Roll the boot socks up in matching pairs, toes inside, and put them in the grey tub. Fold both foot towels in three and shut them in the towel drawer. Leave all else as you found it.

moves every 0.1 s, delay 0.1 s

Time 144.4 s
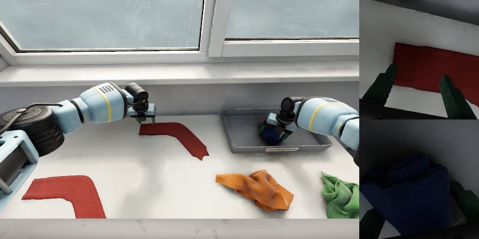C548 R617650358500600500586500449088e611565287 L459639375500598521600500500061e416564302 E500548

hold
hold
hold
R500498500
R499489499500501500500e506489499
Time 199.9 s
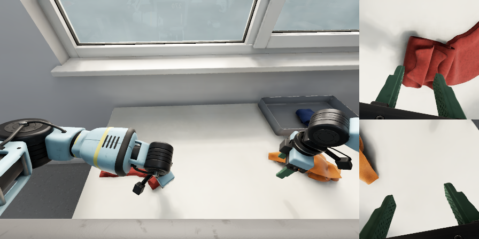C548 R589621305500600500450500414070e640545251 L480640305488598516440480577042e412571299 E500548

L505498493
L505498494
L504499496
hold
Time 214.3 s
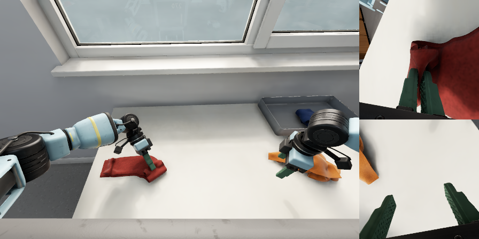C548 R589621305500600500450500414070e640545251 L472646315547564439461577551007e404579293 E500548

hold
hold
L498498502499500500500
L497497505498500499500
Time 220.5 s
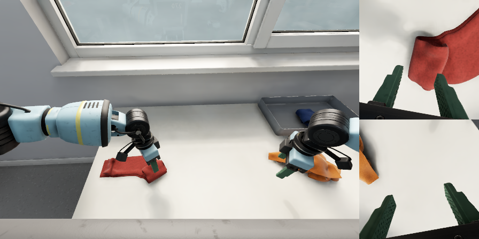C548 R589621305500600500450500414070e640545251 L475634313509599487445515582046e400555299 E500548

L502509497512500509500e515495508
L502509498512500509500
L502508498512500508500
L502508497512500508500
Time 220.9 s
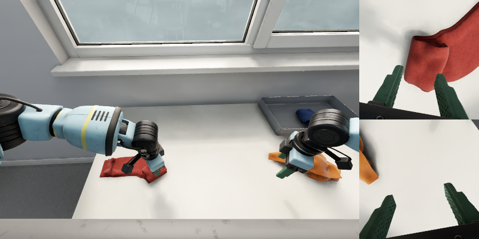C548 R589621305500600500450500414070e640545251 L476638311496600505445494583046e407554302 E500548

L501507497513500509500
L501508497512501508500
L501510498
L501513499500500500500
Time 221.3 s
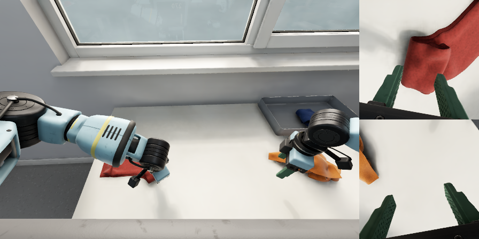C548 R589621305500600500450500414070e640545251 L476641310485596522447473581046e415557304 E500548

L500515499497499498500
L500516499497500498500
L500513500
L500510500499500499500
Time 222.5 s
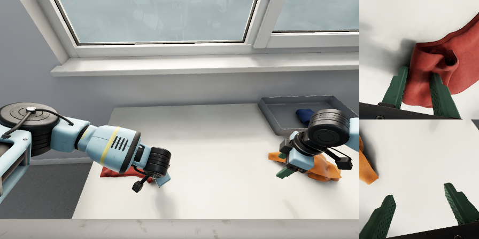C548 R589621305500600500450500414070e640545251 L476651311485596522446474580032e416563303 E500548

L498501502503500502500e505497502
L498502502503500502495
L498501503504500503500
L498501502505500504495
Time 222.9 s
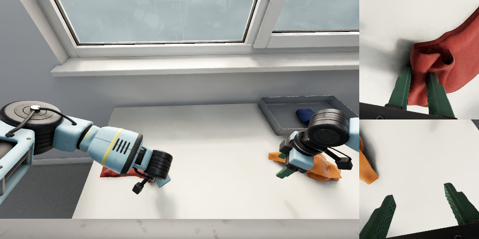C548 R589621305500600500450500414070e640545251 L475651312483595526447469579023e417562303 E500548

L498501502507500505500
L498501502507500505500
hold
hold
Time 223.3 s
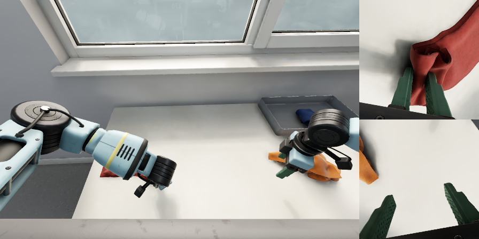C548 R589621305500600500450500414070e640545251 L474651313476590535450457575018e422563304 E500548

hold
L500501500500500500491
hold
hold
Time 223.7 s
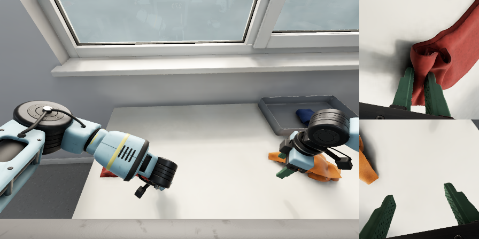C548 R589621305500600500450500414070e640545251 L474651313476590536450457575011e422563304 E500548

hold
L500502500500500500494
L500502500500500500494
hold
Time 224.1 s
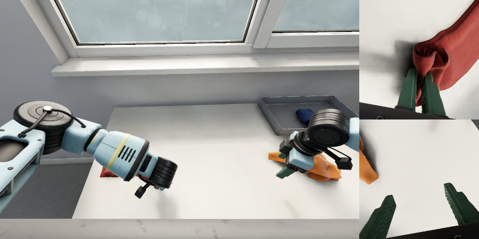C548 R589621305500600500450500414070e640545251 L474651313476590536450456575009e422563304 E500548

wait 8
L499498501497500499500
L498493502496499497500
L497491503495499496500
L497491503495498496500
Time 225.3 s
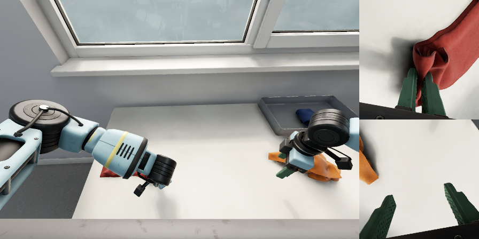C548 R589621305500600500450500414070e640545251 L474649313477591533449460576008e420562304 E500548

L498490503495498497500
L498490503495498496500
L496492503493495494500
L495494503490492491500
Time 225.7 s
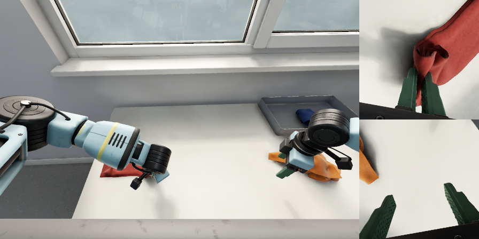C548 R589621305500600500450500414070e640545251 L473645314483595524444470577008e412558303 E500548

L494493503489491490500
L494493503489491489500
L494493503489491489500
L494493503489491490500
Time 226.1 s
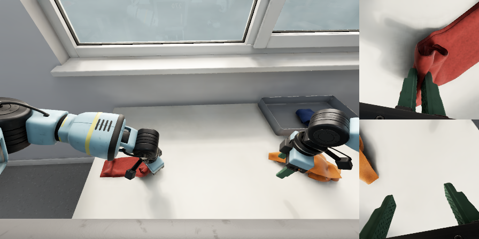C548 R589621305500600500450500414070e640545251 L470642316495600507431492572008e402557299 E500548

L494492503489491490500
L495493503490490489500
L494496503491489488500
L493499503493489488500
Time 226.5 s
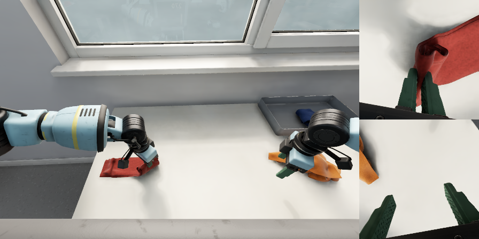C548 R589621305500600500450500414070e640545251 L468639317509599493423511563008e396557296 E500548

L492500502494489488500
L492499502494489488500e481504485
L493500502493488487500e482505485
L493499503493488487500
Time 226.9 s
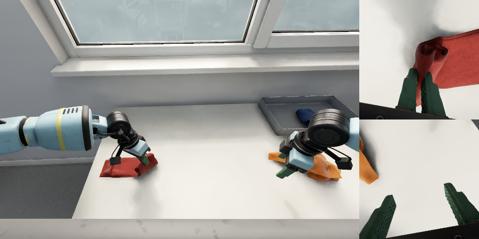C548 R589621305500600500450500414070e640545251 L465638319531594486417534545008e385560288 E500548

L493500503493489488500
L493499503494489488500
L492502502496488488500
L492505501497487488500
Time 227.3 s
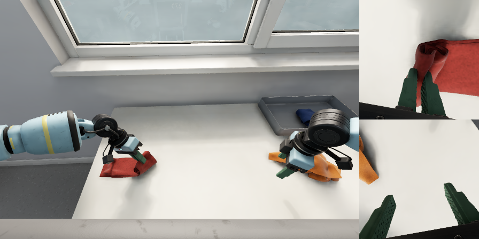C548 R589621305500600500450500414070e640545251 L462638320550585484419553527008e378564281 E500548

L492506501498487489500
L492506501498488489500
L492505501498488489500
L491506502498488490500
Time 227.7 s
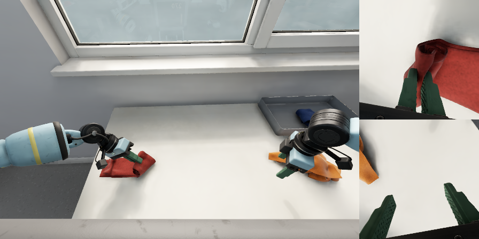C548 R589621305500600500450500414070e640545251 L458640320564576491425565512008e374567275 E500548

L492506502499490492500
L493507500500492494500
L493508500500492495500
L493508500500493496500
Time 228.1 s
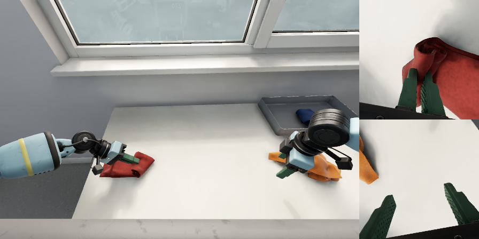C548 R589621305500600500450500414070e640545251 L455643321574568500432574500008e370571268 E500548

L495505500500496497500
hold
hold
hold
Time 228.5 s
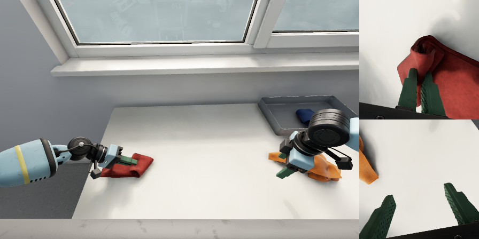C548 R589621305500600500450500414070e640545251 L453645321576564505436577496008e369572265 E500548

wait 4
L497500500
L494500499500501499500
L492500499
L493501499500501499500
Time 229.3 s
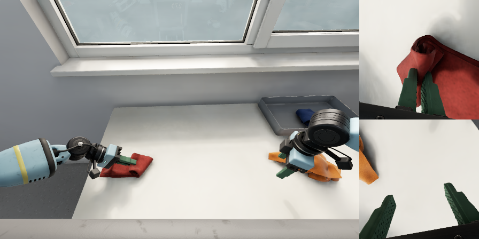C548 R589621305500600500450500414070e640545251 L451645321577564504436577496008e369572264 E500548

L497503499500501500500
L501506500500500501505
L503504500500500501500
L503501500500500500505
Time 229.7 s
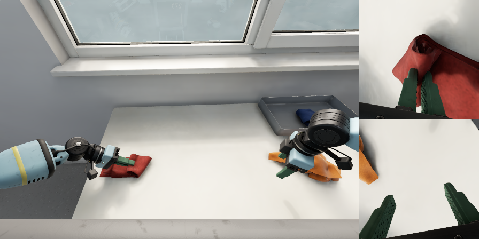C548 R589621305500600500450500414070e640545251 L450646321577564504436577497013e369573264 E500548

L502498500500500500500
L502498500500500500505
L501498500
L502498500500500500505
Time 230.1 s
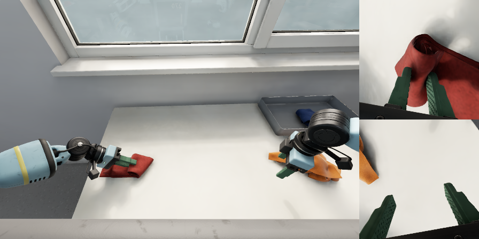C548 R589621305500600500450500414070e640545251 L451646321577564504436577497023e369573264 E500548

L502498500
L501498500
L497498500
L492498500
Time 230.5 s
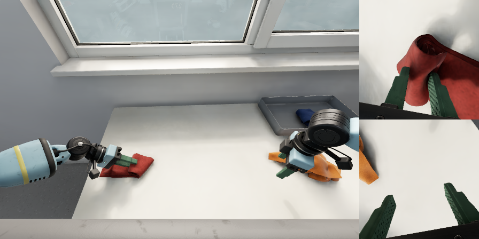C548 R589621305500600500450500414070e640545251 L452645321577564504436577497028e369573264 E500548

L490498499
L490498499
L490498499
L490498500500500501504
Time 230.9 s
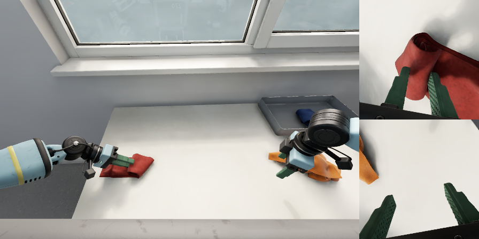C548 R589621305500600500450500414070e640545251 L448644320577564504436577497028e368572263 E500548

L493495500499500504500
L496492500499500507508
L497490500500500509500
L497490500500500510505
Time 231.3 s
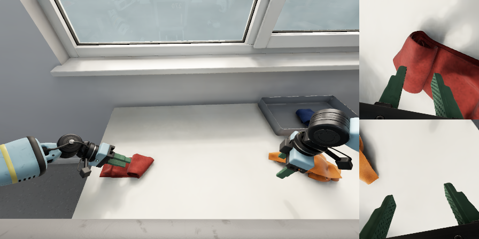C548 R589621305500600500450500414070e641545251 L445642320573568503432573497037e366568262 E500548

L497490500499500510500e499484506
L497491500499500509500e499485506
L498494501
hold
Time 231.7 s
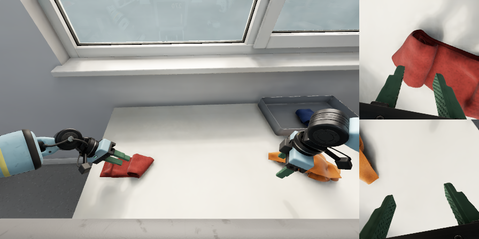C548 R589621305500600500450500414070e640545251 L443637320562579503422562496042e365562264 E500548

L499499500
hold
hold
hold
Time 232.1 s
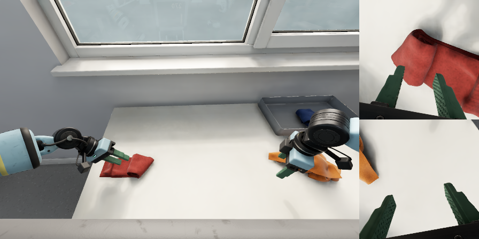C548 R589621305500600500450500414070e640545251 L443637320562579503421562496042e365562264 E500548

L504499499500502505500
L508497499500505511503
L511495500501505513500
L510496500501505512503
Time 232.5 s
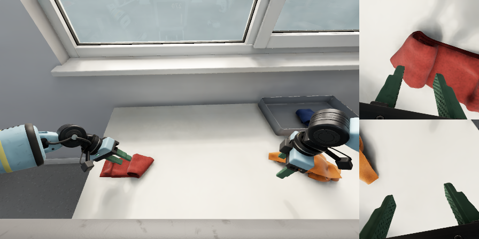C548 R589621305500600500450500414070e641545251 L445636320554584501416554500045e367560267 E500548

L509495500501505512500
L509495499500505512500
L510495499500505512500
L509496500501505512500
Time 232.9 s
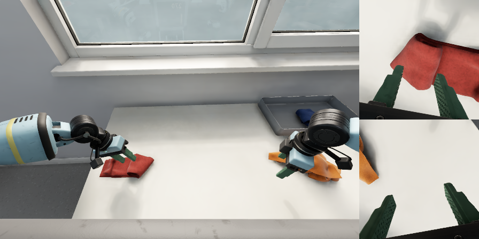C548 R589621305500600500450500414070e640545251 L450634320538593498408538507046e371558274 E500548

L508495500501505513503
L509495499500505513500
L509500500501505512500
L508506500502505512500
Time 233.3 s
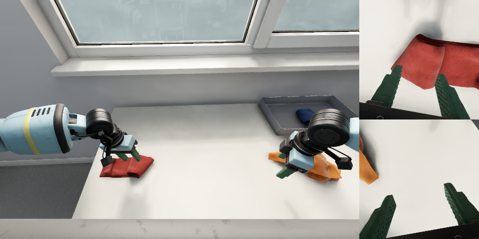C548 R589621305500600500450500414070e640545251 L454633319517598498403517515049e380556285 E500548

L508508499503505512500e522497519
L508507499503505512500
L508506500503504512500
L508507499503504512500
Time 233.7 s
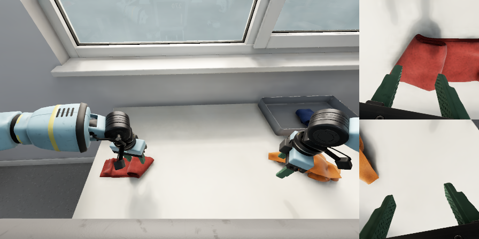C548 R589621305500600500450500414070e640545251 L457636319499600501403499522049e390555293 E500548

L508507499503505512500
L508507499502505513500
L508507500502504513500
L508507500503504511500
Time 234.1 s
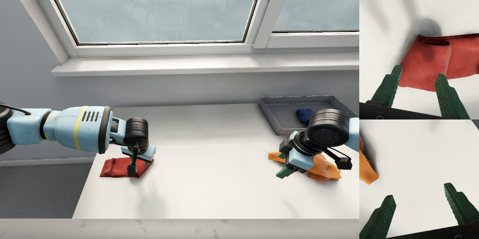C548 R589621305500600500450500414070e640545251 L461639319481598506406480528049e402556299 E500548

L505508499
L501510499500501501500
L500511500499500498500
L500511500
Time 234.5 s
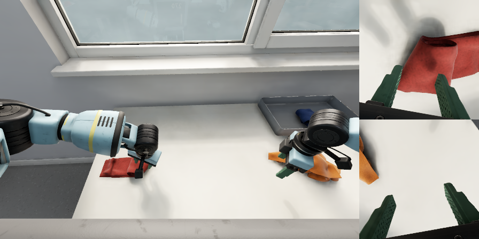C548 R589621305500600500450500414070e640545251 L462643319477597507408476530049e406559300 E500548

L501511500499500498500
L501511500499500497500
L500510500500500497500
L500510500500500498500
